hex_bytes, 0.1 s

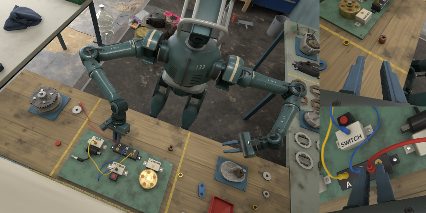R -130 898 317, -10 89 -44, -87 14 48, 11. L 402 820 270, -82 57 1, 1 -1 100, 26. Base. Camera 1039, 9 86 51, 99 -10 0

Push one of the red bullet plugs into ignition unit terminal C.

7CD80C88C7EA870765FFF800800800800800800C47800800800
